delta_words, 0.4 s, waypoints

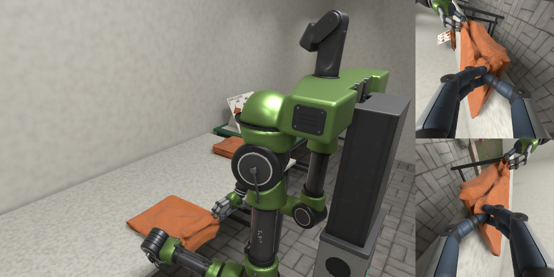R 65 832 1166, -75 43 -50, -37 -90 -23, 0, tips 0 -4 141, 12 4 144, -12 6 144. L -95 832 950, 26 43 86, -12 90 -41, 0, tips 0 4 140, 12 -5 143, -12 -6 144. Base. Camera 1670, 1 36 93, 100 -3 0

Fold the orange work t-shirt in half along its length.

R right 1 tipleft 1t500522486i500481489m500480489 L right 1 down 1 tipaway 0t500480487i500517491m500518490 B500500500
